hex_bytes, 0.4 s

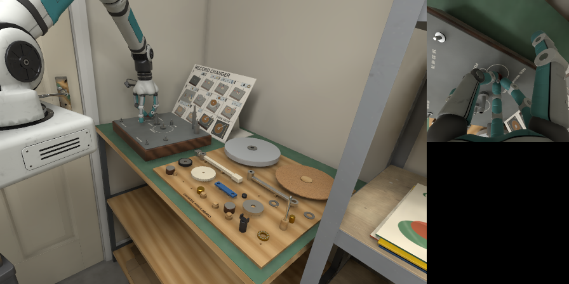R -261 358 1057, 7 100 2, 97 -7 23, 10, tips 0 -12 146, 89 -29 145, 8 10 147, -9 9 147, -89 -29 145. Base. Camera 436, 3 41 91, 100 -8 0

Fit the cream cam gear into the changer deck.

8008047C4800800800DF78007D47FF9017B575681381F7F280481A7F370B7B175F800800800
